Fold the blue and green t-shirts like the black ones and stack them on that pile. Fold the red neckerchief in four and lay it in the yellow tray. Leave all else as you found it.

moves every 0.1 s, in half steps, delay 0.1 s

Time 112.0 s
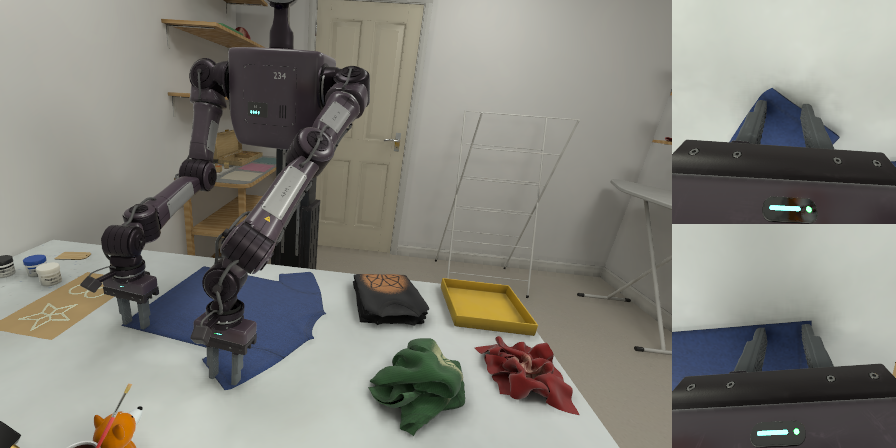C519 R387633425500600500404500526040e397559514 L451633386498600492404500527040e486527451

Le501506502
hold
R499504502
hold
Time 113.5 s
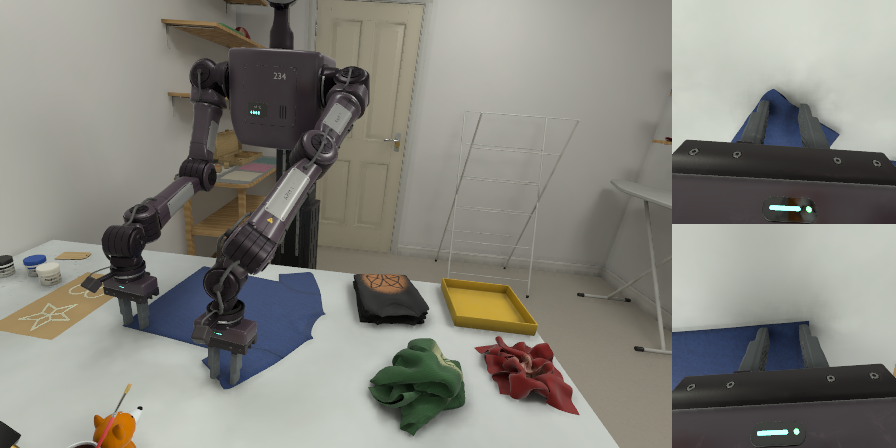C519 R387633425500600500404500526034e397559513 L451633387497600491404500527034e488528451

hold
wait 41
R499504502500500500494 L506504508501500498494
Le501506502
R501502502
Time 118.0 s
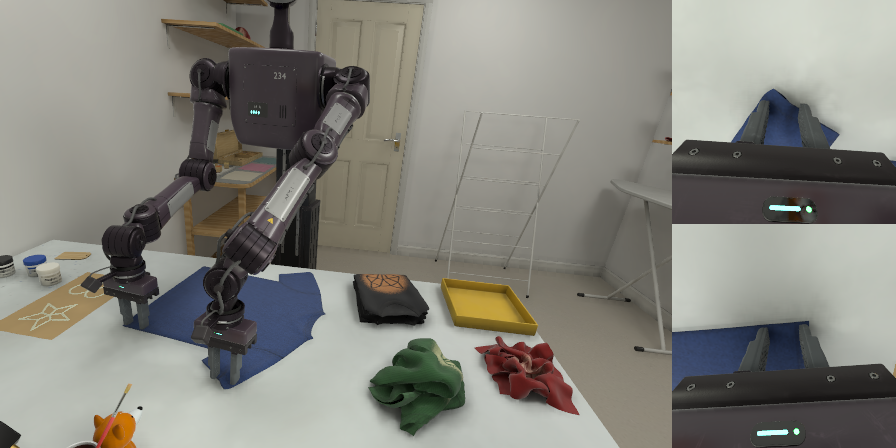C519 R387633425500600500404500526034e397559513 L452633387498600492404500527034e487528451

hold
hold
hold
R501502502500500500494 L507504506500498500495
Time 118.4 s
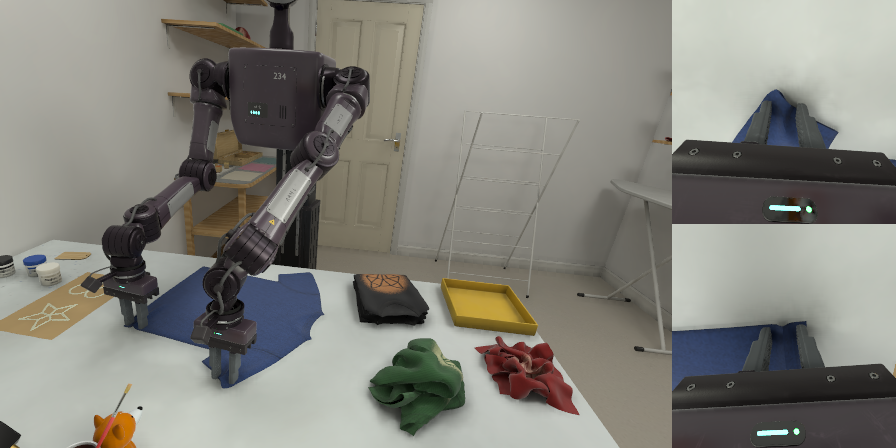C519 R387633425500600500404500526029e397559513 L451633387498600492404500527028e489529451

hold
Le509510505
L504504507498500499500
hold
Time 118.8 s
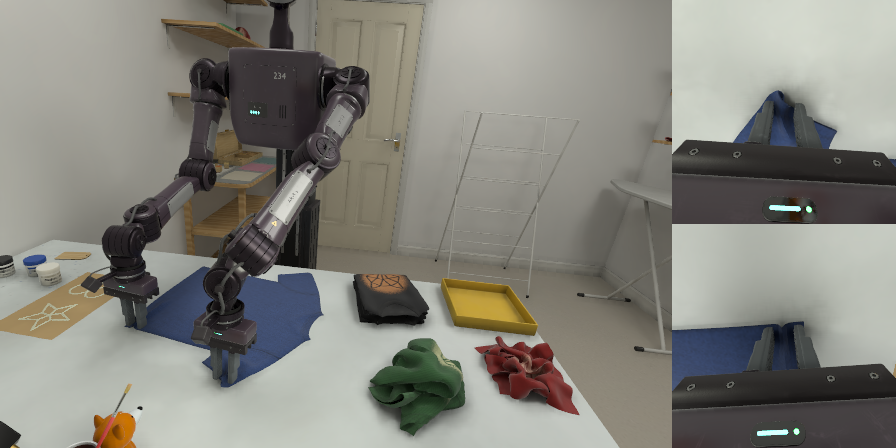C519 R387633425500600500404500526023e397559513 L452633387498600492404500526023e490529451

hold
hold
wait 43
R499502502501500498494 L505504505500500500494
hold
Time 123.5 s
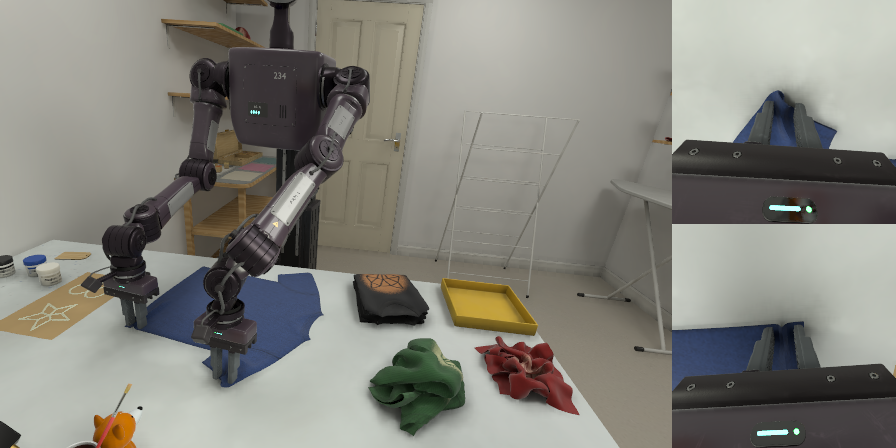C519 R388633425500600500404500526023e397559513 L452633387498600491404500527023e491531451

R499502502500500500500
hold
hold
R501502502
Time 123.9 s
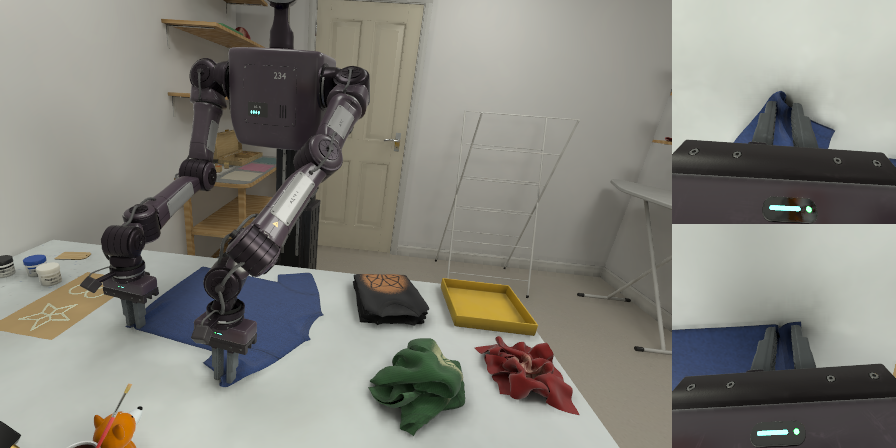C519 R387633425500600500404500526017e397559513 L452633387497600492404500527017e491530451

R501502502500500500494 L504504507500500500494
hold
R501502502500500500497 L507504506500500500496e503506503
hold
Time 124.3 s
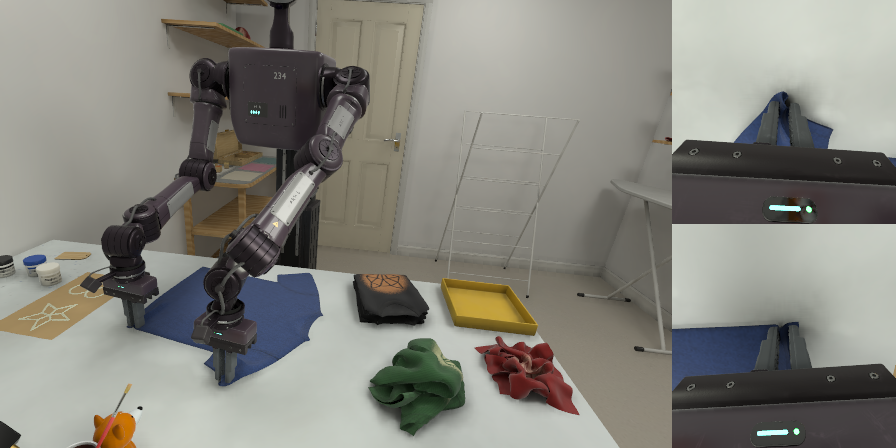C519 R387633425500600500404500526007e397559513 L451633387497600492404500527006e491530451

R501502504500500500497 L507502506
L505502505499500498495
hold
hold
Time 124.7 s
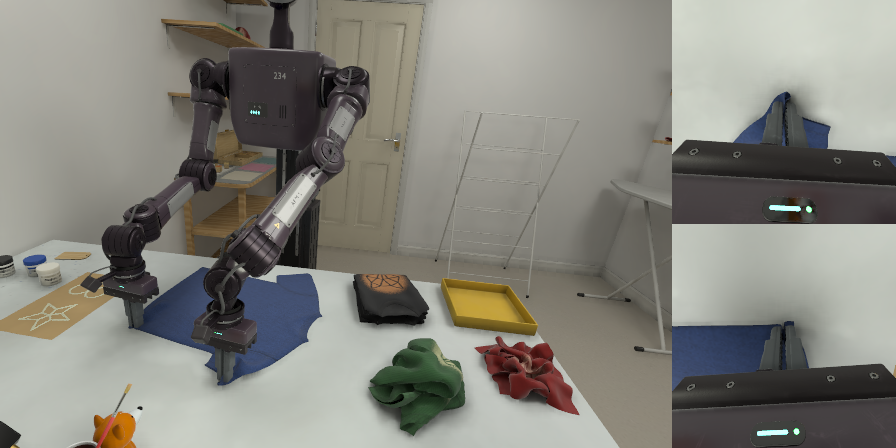C519 R387633425500600500404500526004e397559514 L452633387498600491404500527003e492531452

hold
R499502502500500500490
hold
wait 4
R501496504498500501500 L506492510498498501500
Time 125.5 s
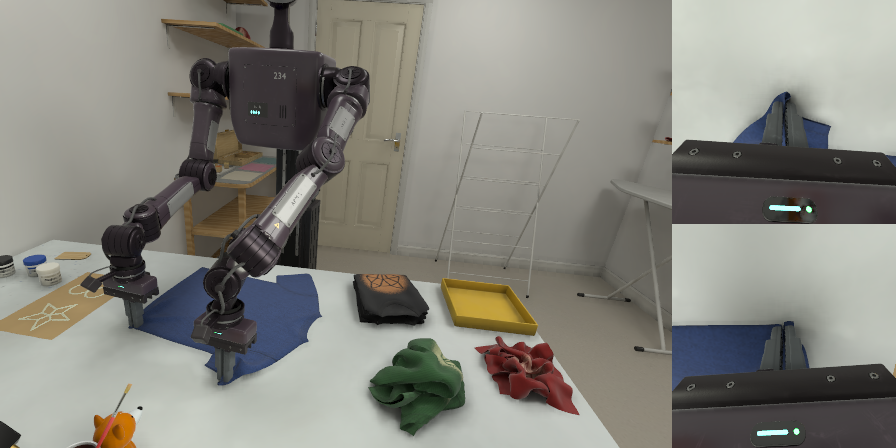C519 R387633425500600499404500526003e397559514 L452633387498600491404500527003e492532452

R502490507496500501500 L508480515495498503500
R504486509493500502500 L509472519493500502500
R503484511491500504500 L506468522493500502500
R501482513491500504500 L506468524493500502500
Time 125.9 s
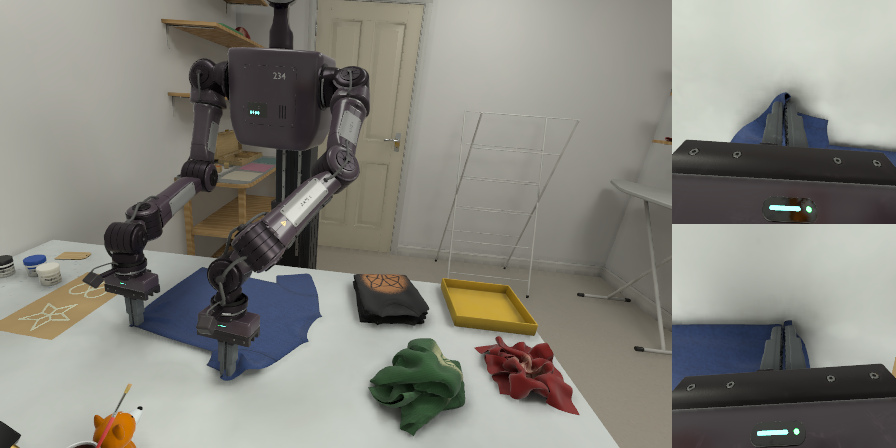C519 R388632426499600496403500526003e398561517 L453630389497599488404500526003e503537453

R501482513491500502500 L506466524491500502500
R503484513489502501500 L506466524491500502500
R505482514489502503500 L507466529491500502500
R504480516489500503500 L509466534491500504500
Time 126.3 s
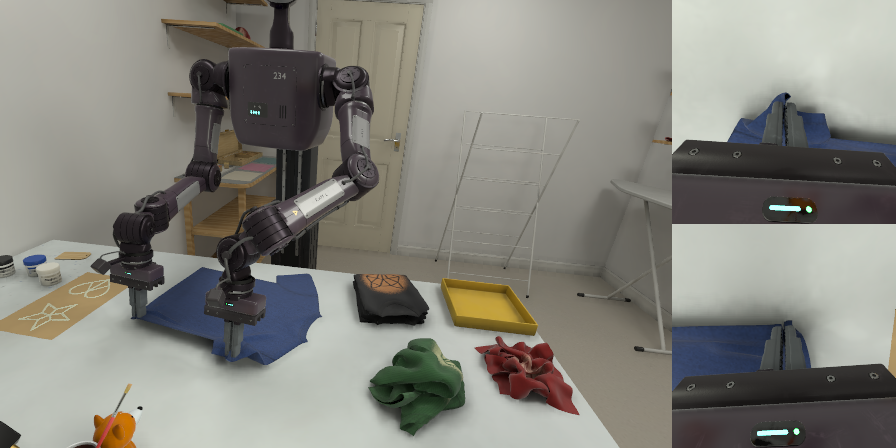C519 R388628428497599489404500527003e398563525 L454623394495598481404500526003e515541457

R504480518489500503500 L511466536491500504500
R505484520489500503500 L510466538491500502500
R505484520489500503500 L510470540491500502500
R504484522489500503500 L511472542489500503500
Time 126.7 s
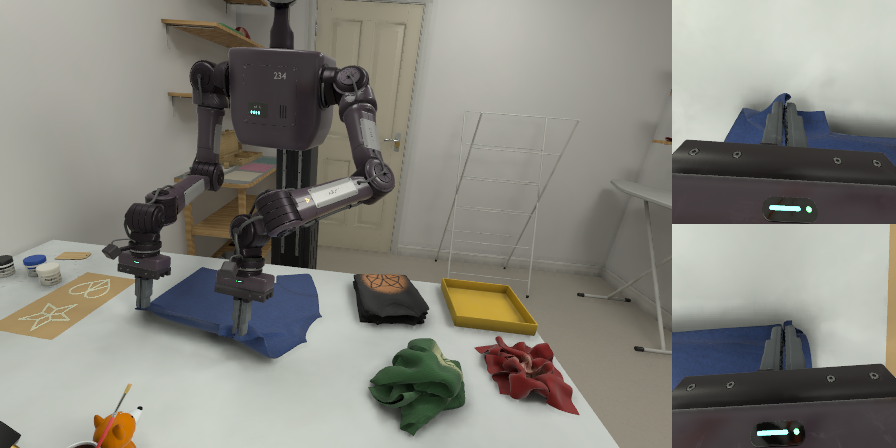C519 R389624432495598480404500526003e397564533 L456615401493596474404500526003e525544461

R506484522487500503500 L513474545489500503500
R508486525487500503500 L513478549489500503500
R505490526486500505500 L513482549489500503500e546496521
R506492524486500505500 L513486551489500503500
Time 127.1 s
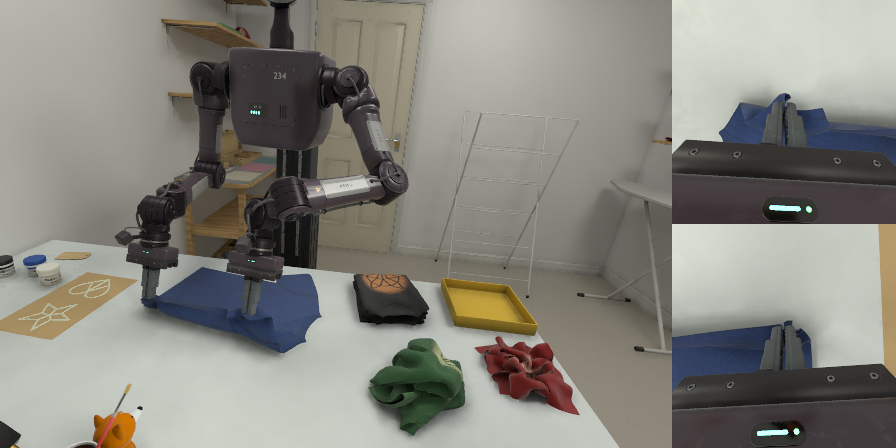C519 R391620436492595471404500526003e395564543 L459609411491594466404500526003e536545468

R506494524487500503500 L514490554489500503500
R505496526487500503500 L514494554489500503500
R505498526486500505500 L515498552489500503500
R508500525486500505500 L513504551487500503500
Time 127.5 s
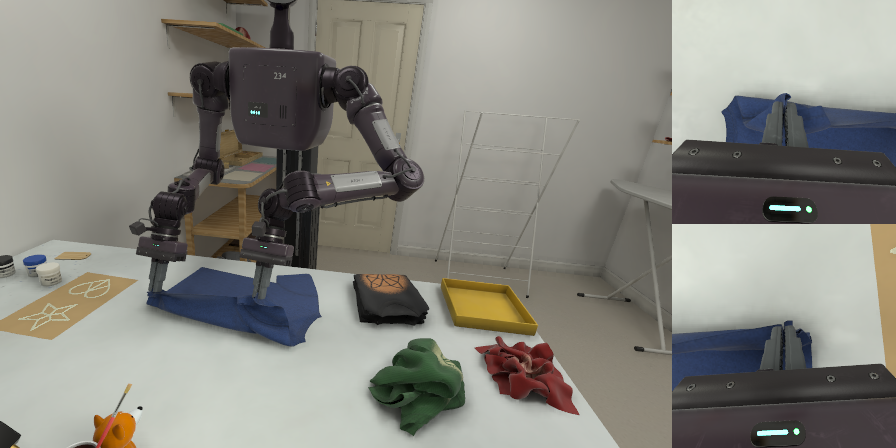C519 R392619442490592461403500526003e391563553 L462607423489590458404500526003e547543473

R506502524487502503500 L511510551487500503500
R504506524487502503500 L512512549488500505500
R504508522486500505500 L512516547488502505500
R506508522488500505500 L511520542489500503500
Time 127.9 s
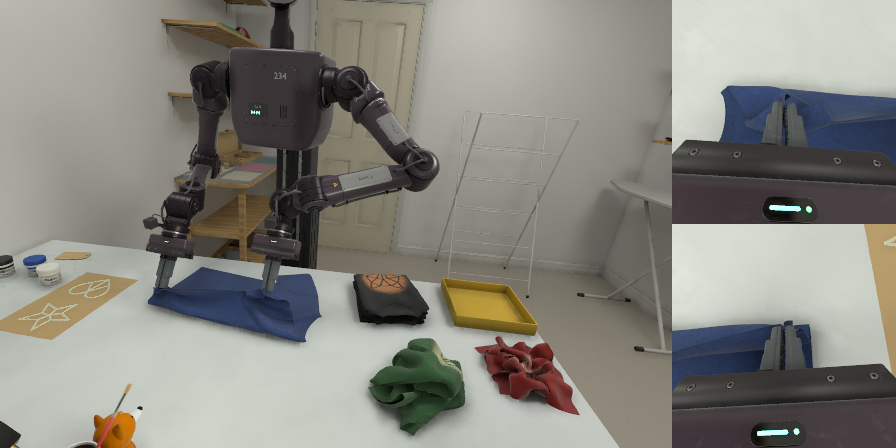C519 R394620447487586451404500527003e384559563 L465610435486585449404500527003e557533472

R504510522489500503500 L512522541489498503500
R503512519487500503500e483488518 L512524541489500503500
R504512518489500503500 L511528536489500503500
R504512516489500503500 L510530532489498503500
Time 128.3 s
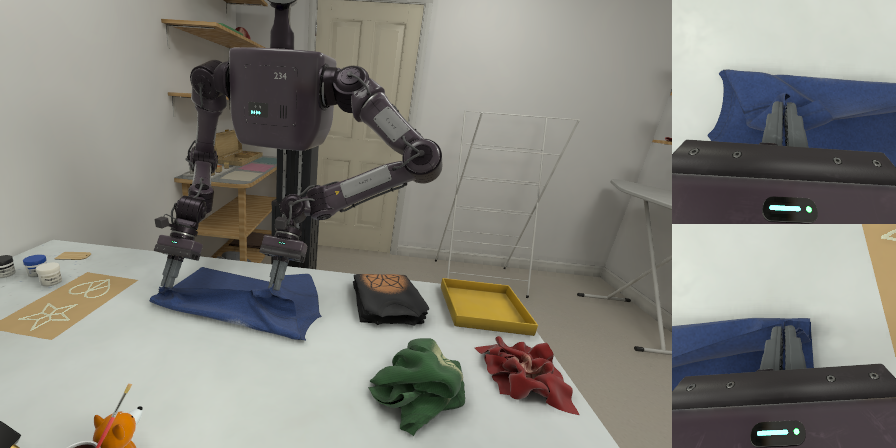C519 R395622452485581443404500526003e381557568 L468615443484580443404500527003e553529464

R504514516489500503500 L511528530489498501500
R503514513489500503500 L509528527491500502500
R503512513491502504500 L506528524491500502500e470530504
R503512513491502502500 L506526522491500502500e478538519
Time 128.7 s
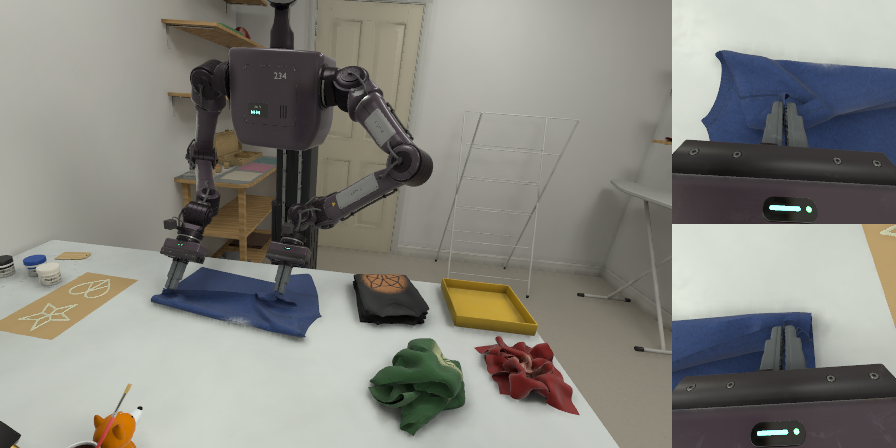C519 R395625454483576438403500526003e381556570 L469621449483576437404500527003e546532461

R502510509491500502500 L507524521491500502500e487536525
R500510506491500502500 L504524516493500502500e489532526
R500510508493500502500 L503522513493498502500e490526522
R500506506 L502512509
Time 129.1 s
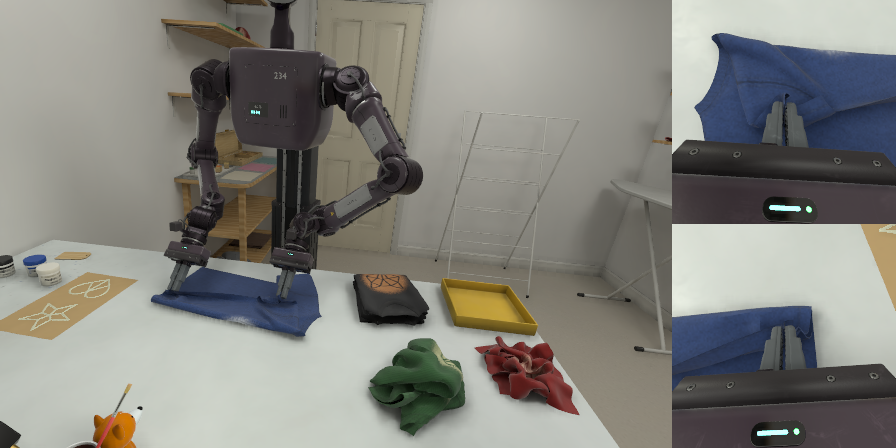C519 R396628456482571432404500526003e381555572 L470627453481571433404500527003e541541467

R499502502
L501500502
hold
R499498502 L500498500
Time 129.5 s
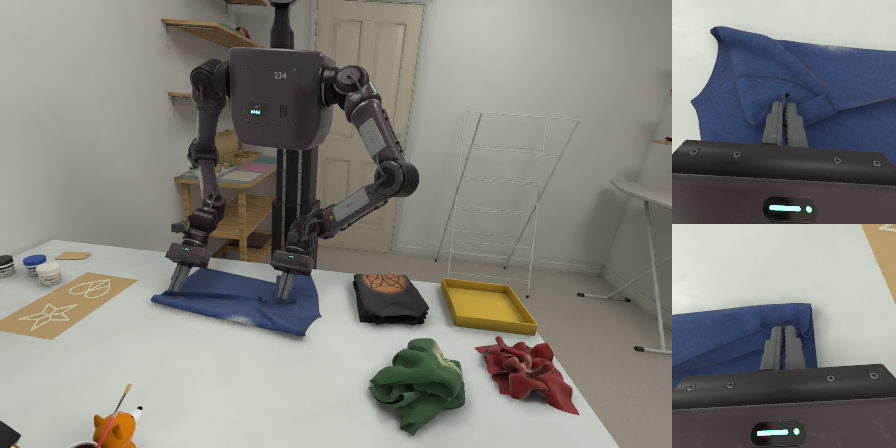C519 R396629456482571432403500526003e381555572 L471628453481571432404500526003e541542467

R499494498 L499486496e514496504
R498488493 L497472489e523494508
R497482489 L495464480
R495480486 L492458475
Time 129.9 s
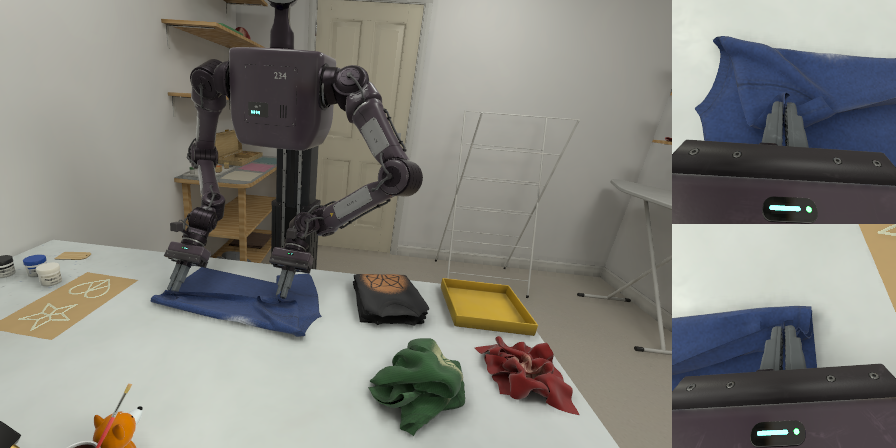C519 R396627455482571432403500526003e381555571 L470623451482571432404500526003e544540468

R496480484 L492454469
R495480482 L491454466
R493480479 L490454462
R493482479 L488456459
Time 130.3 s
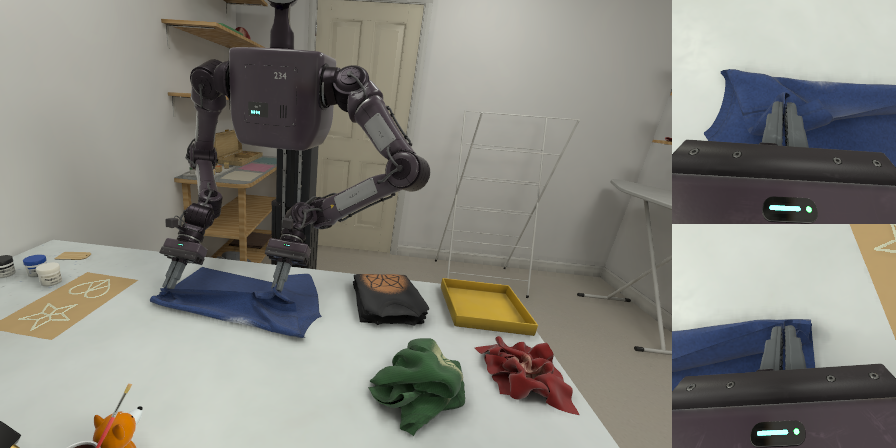C519 R394622450482571432403500526003e380556569 L468613443482571432403500526003e548535465

R493484479 L487458455e522470489
R494486476 L488462453
R492490475 L487466451
R492492477 L486470453
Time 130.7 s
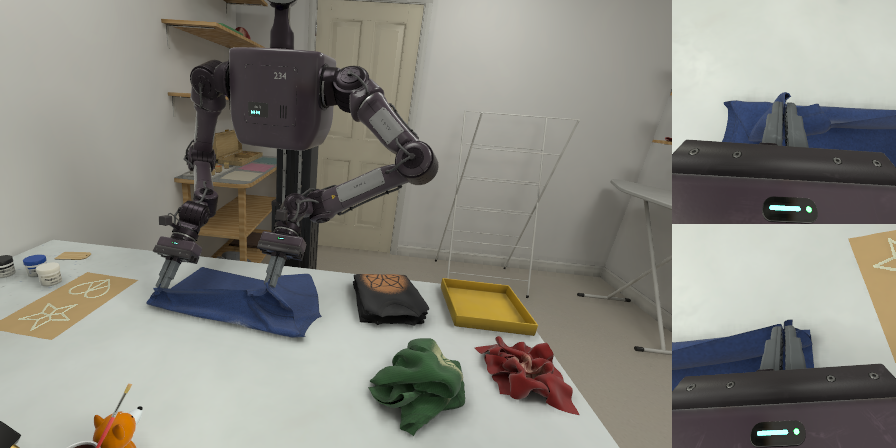C519 R393620446482571432403500526003e380557567 L465606433482571432403500526003e552531464

R494490478 L487474457
R495492480 L488476459
R495496482 L491482464
R495498486 L494486469
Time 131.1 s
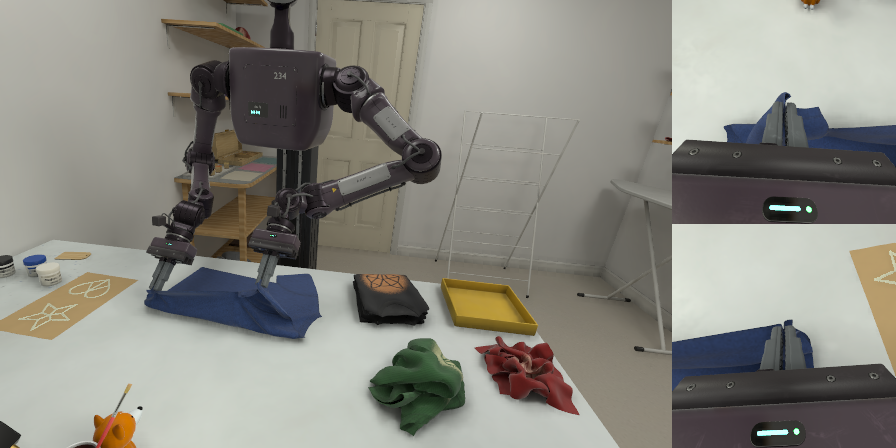C519 R392618440482571432404500526003e381558563 L462601423482571432403500526003e555529466

R496498493 L496492482
hold
hold
L499498504
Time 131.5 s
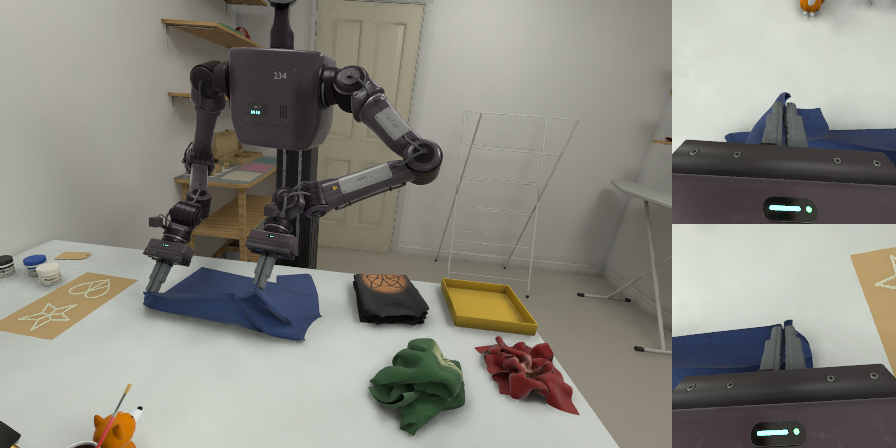C519 R391618439482571432403500526003e381559561 L461599420482571432404500526003e555530467

Le499496496
hold
hold
hold
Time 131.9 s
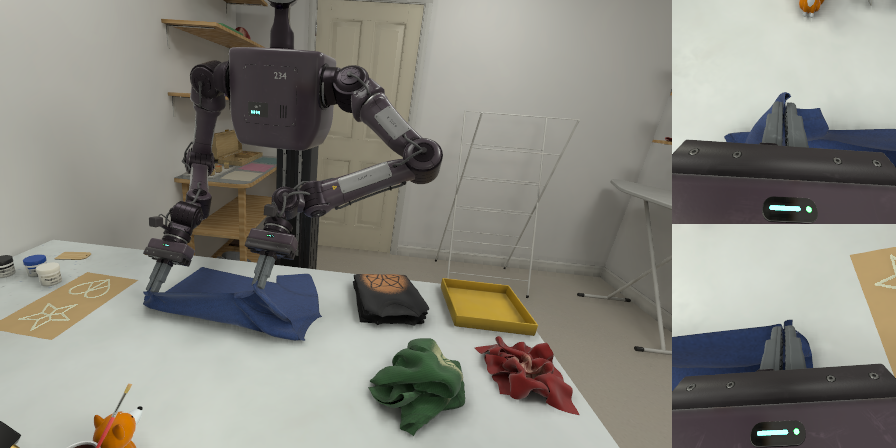C519 R391618439482571432403500526003e381559561 L461599420481571432404500526003e555529467

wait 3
R499500496 L495500486
R497502489 L489502470
R494504484 L486506459
R494506484 L484510454
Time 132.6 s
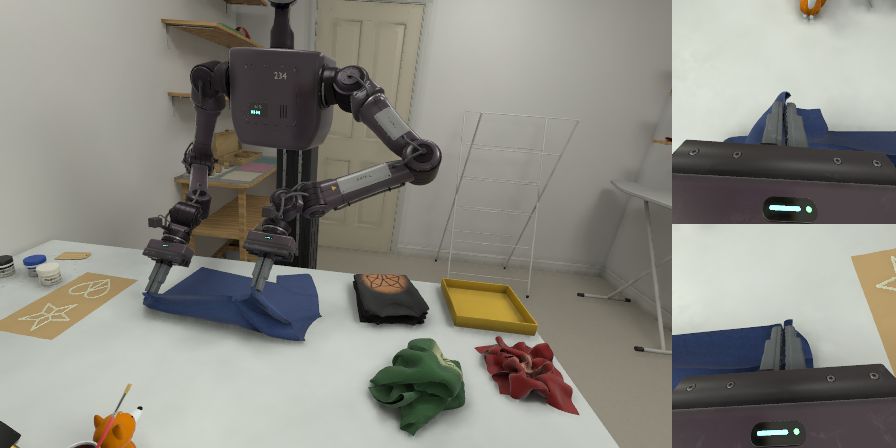C519 R391619437482571432404500526003e382560559 L460600415482571432404500526003e553532467

R495506482 L484516452
R495508482 L484518452e472514488
R494508484 L485522455e471512486
R495510486 L486526459
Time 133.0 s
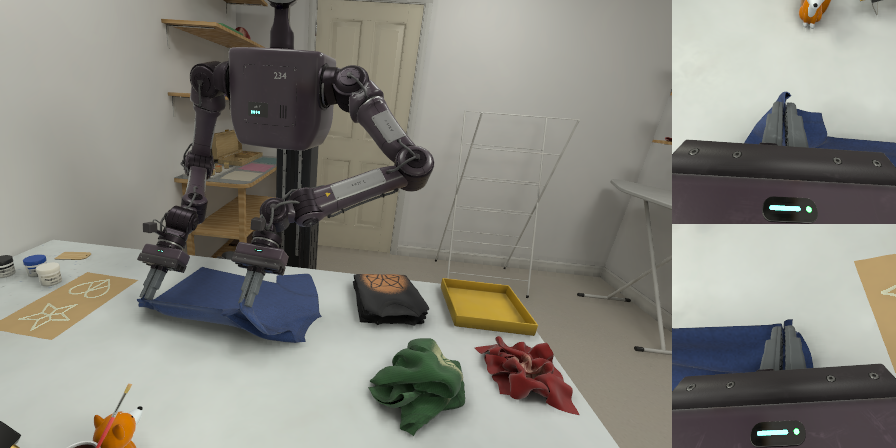C519 R390620433482571432404500526003e382561556 L457604405482571432403500526003e549534465

R497510489 L488528468
R496508493 L490524476
R499504498 L495512488
hold
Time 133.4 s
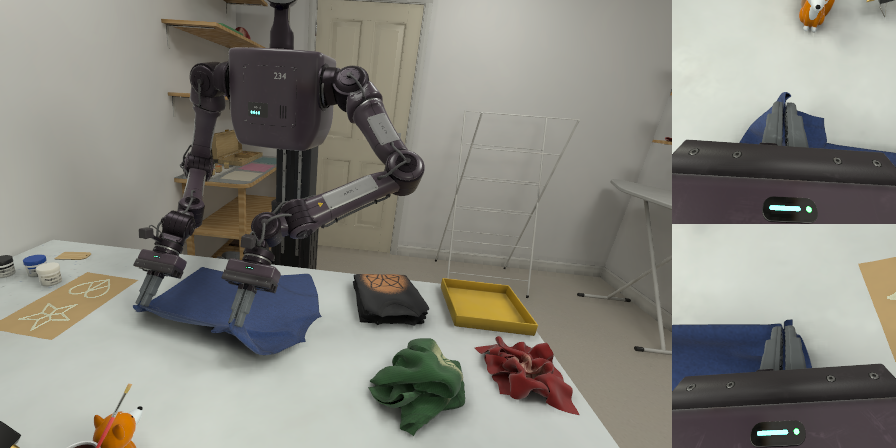C519 R389623430482571432404500526003e383561553 L454610397482571432403500526003e543537463

hold
R499498502
hold
hold
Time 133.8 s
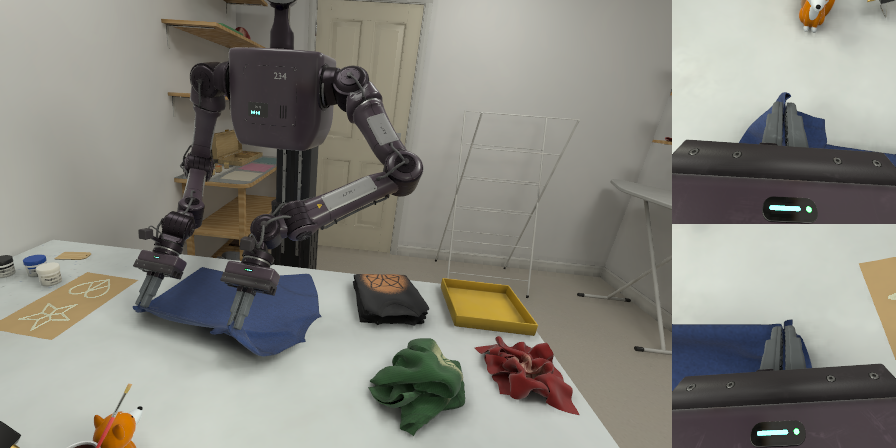C519 R389623430482571432403500526003e383561553 L454610397482571432404500526003e543537463

hold
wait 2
R501494504498500501500 L503488511
R502490509 L505478520498500501500
R503490511496502501500 L507472527496500501500
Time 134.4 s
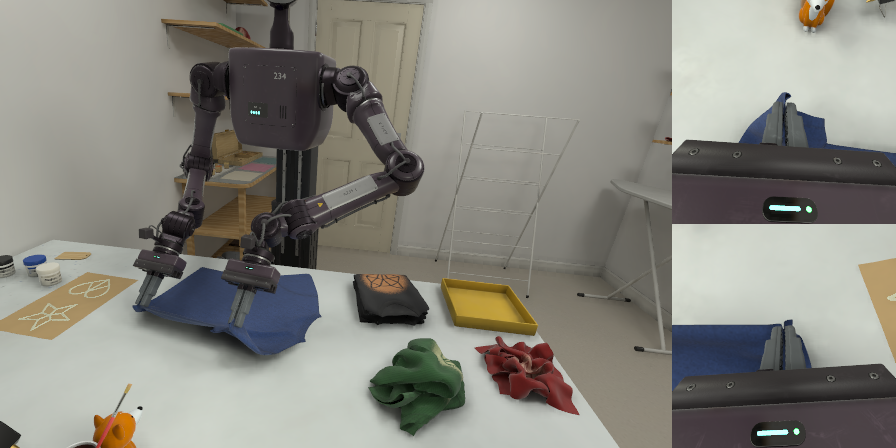C519 R389623430481570431403500526003e383561553 L454608398481571432404500526003e544537464

R503490513496502501500 L508472531494500500500
R503488513496500501500 L509474536494500500500
R502490515493500502500 L510474538493500502500
R504492516493500502500 L513476543493500502500
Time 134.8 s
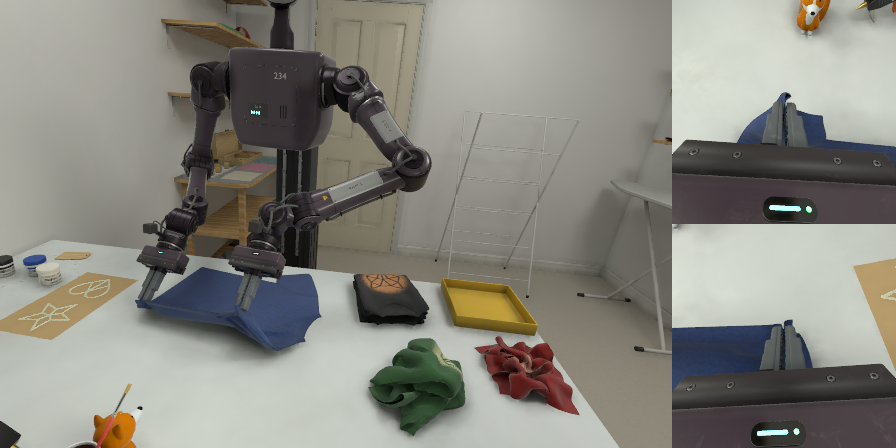C519 R389620433481568429404500527003e382561556 L456603405481568429404500527003e548534464

R505490518493500502500 L513480549493500502500e513478491
R505492520493500502500 L514484556491500502500
R505494520491500502500 L514486556491500502500
R504498522491500502500 L514496556491498502500
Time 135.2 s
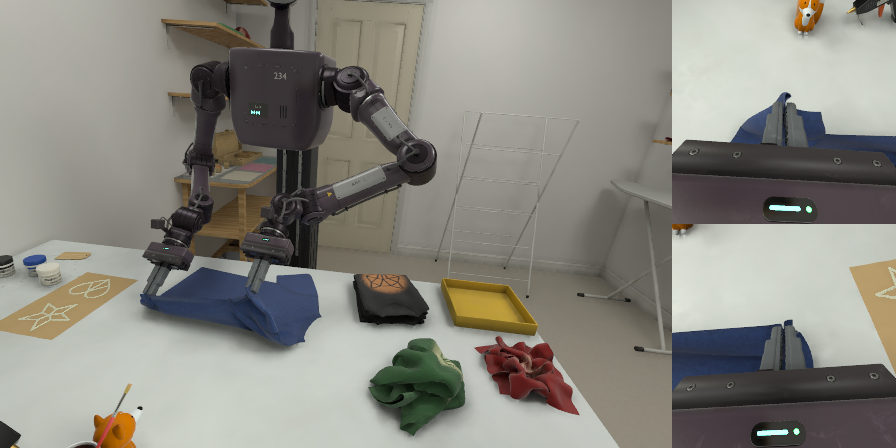C519 R391619436480564426404500526003e382560560 L459599416479563425404500527003e551530463

R504500522493500502500 L514504556489498501500
R505500520493500502500 L514512554489500501500
R504502518493502502500 L514518547491500504500
R504504516493502502500 L513524543491498502500e482544528
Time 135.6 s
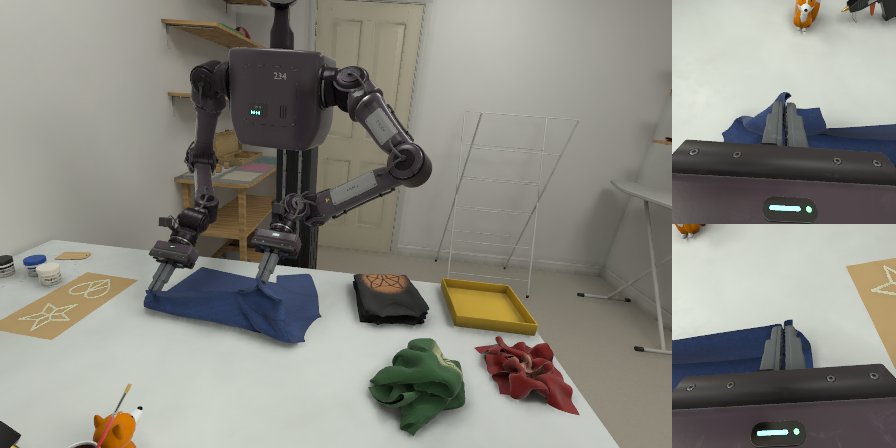C519 R392619441479559422403500526003e382558565 L462600428478558422404500527003e547532461

R506506516496500501500 L512524541491498502500e491548541
R504508516 L511526536491498502500e495542542
R503508513498500499500 L509526529491500502500e500534539
R501508511 L504524524493500502500e502528538
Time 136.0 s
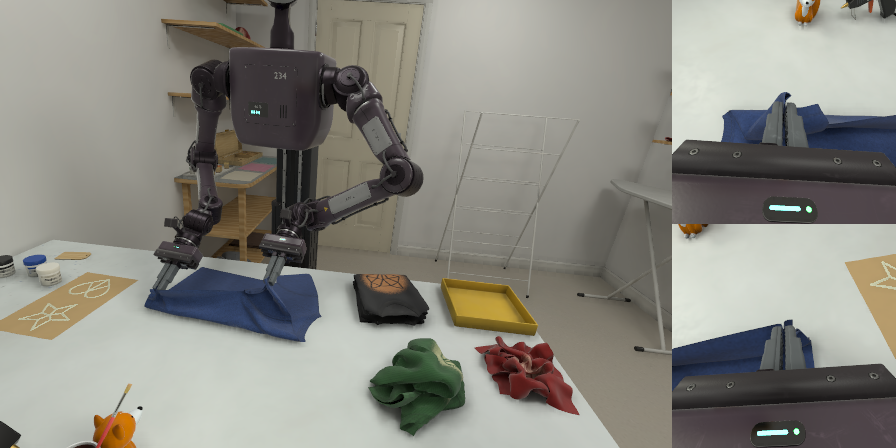C519 R393621444479557420404500526003e382557567 L465607437477552417404500527003e544543471

R502506509498500501500 L504522518e503522534
R501504504 L503512511e503512519
hold
hold
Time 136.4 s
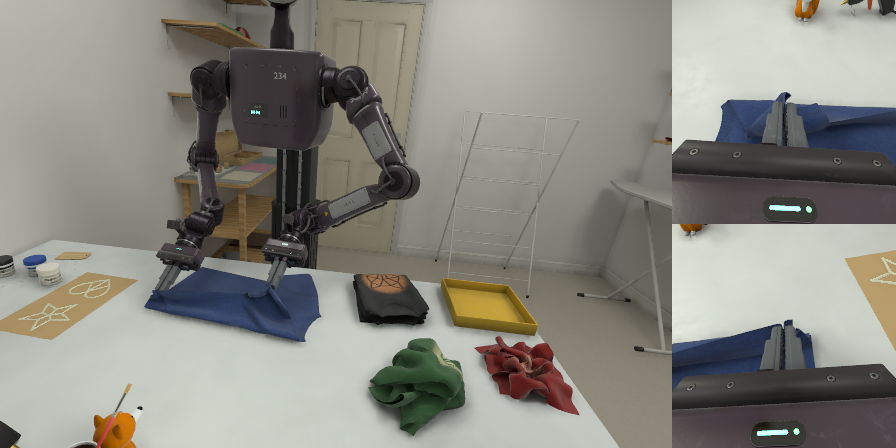C519 R393622445478556420403500526003e382557568 L465610439477550417404500526003e545546475

R499498502 L502498501498500499500
hold
L499500502
L499500502
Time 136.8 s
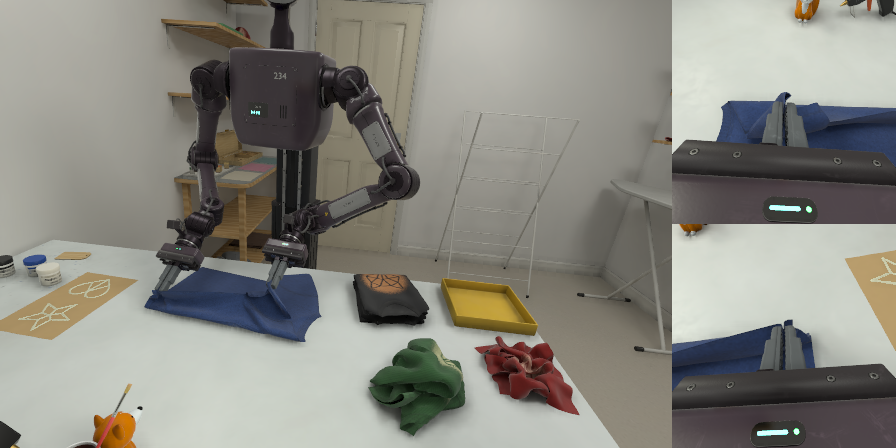C519 R393622445478556420403500526003e382557568 L465610439477550416404500527003e545546475

hold
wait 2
R499496498 L497484487502500501500e510492501
R498492493 L491468471504500499500e519486499
R497490489502502499500 L488464459507500498500
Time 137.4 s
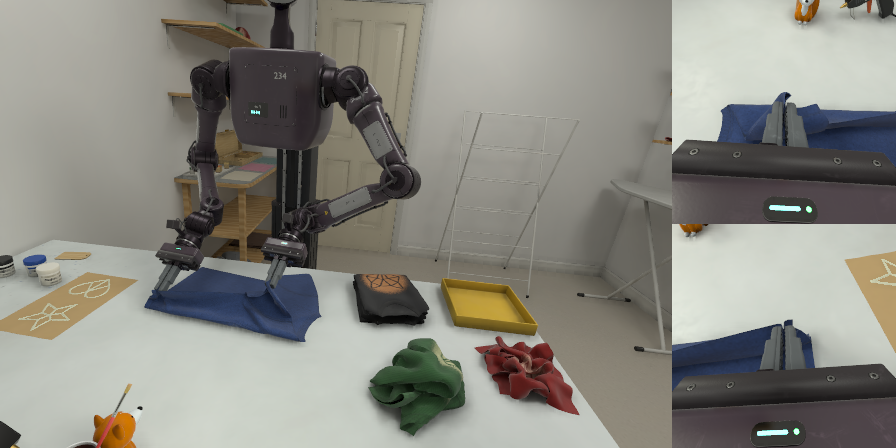C519 R393621445478556420403500526003e382557567 L465608437477551417404500526003e546545475

R495490486 L487464451507500498500
R496490484 L485470442506500500500
R496492482e490504483 L483478439506500500500
R495496482e491504481 L483490439507500498500
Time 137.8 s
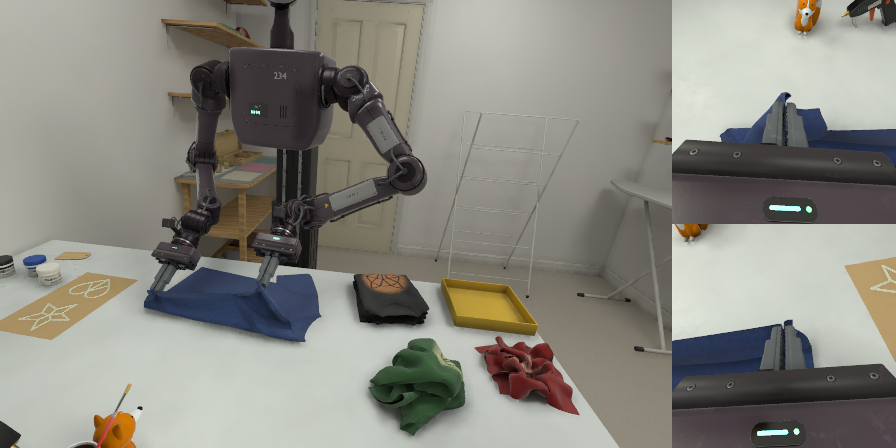C519 R392619440478557421404500527003e382558564 L461601423478556420404500526003e549539471

R495500482502500501500e498504483 L484500438
R494502484e502506484 L483512439
R495502486e502506486 L483522448
R497502487e501504488 L487524455
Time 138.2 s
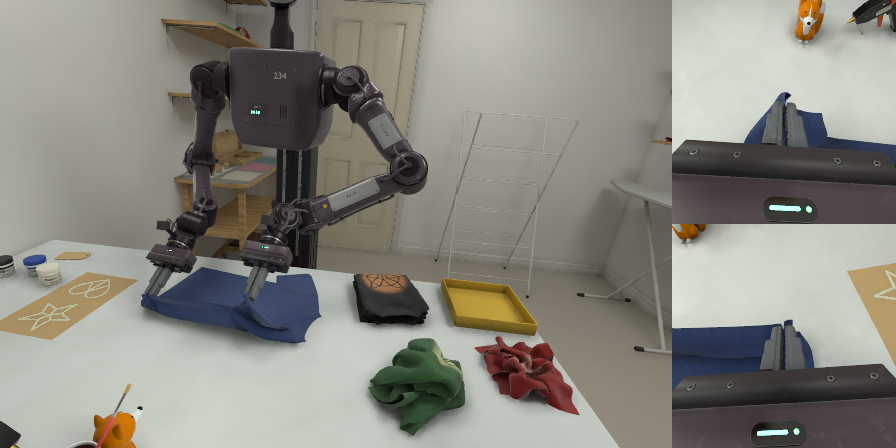C519 R391620437478558421404500527003e381559562 L458603410479557421403501526003e548538468

R496504491e503502488 L491522464
Re502502494 L495514482
R500498500
hold
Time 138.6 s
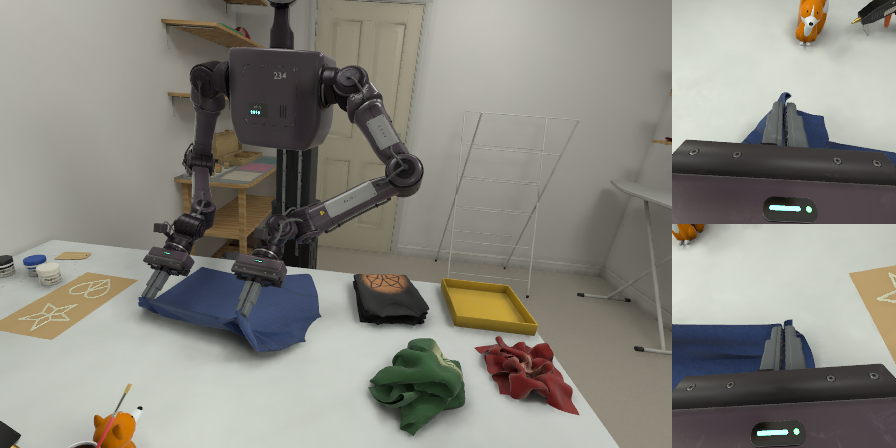C519 R390621435478557421404500527003e382560560 L456607404478557421404500526003e545539468

hold
hold
R501498504 L504494516
R502496509 L506488531
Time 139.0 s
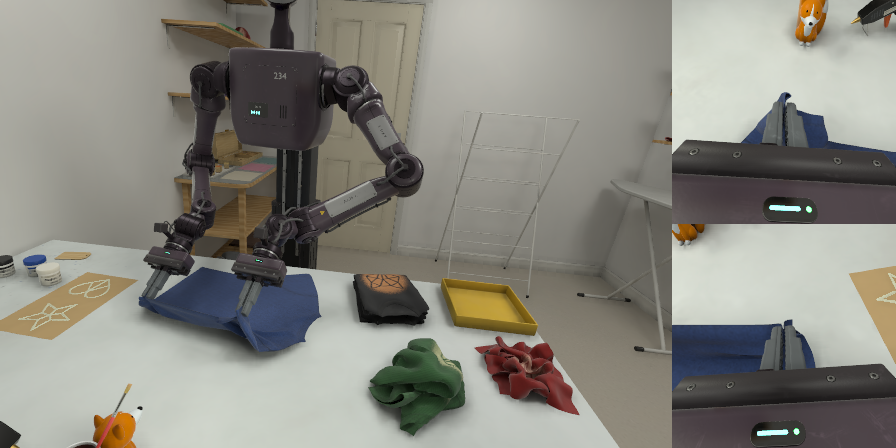C519 R390621435478557421404500527003e382560560 L456606405478557421404500526003e546539468

R503496513 L509488542
R504496518 L510490546
R504498518 L513494549
R504498516 L513498551e503500503
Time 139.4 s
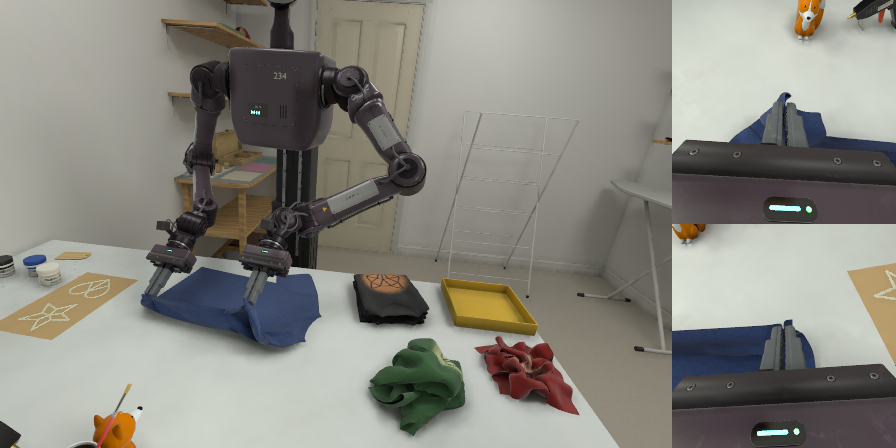C519 R391620438478557421404500527003e381559562 L458604415478558421404500527003e548539470

R504502516 L513508551
R504506518 L513520551
R504508518 L512532553
R504508518 L512540549
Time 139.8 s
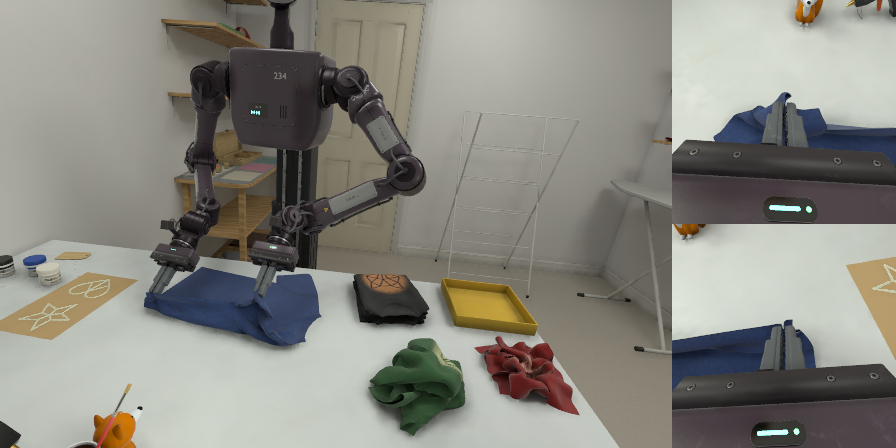C519 R392621441478557421404500527003e382558564 L461608425478558421404500527003e548540471

R504510518501500498500 L513542545
R504510516502500499500 L511538544
R503510513504500499500 L512534541e491514512
R503508513506500500500 L509530536
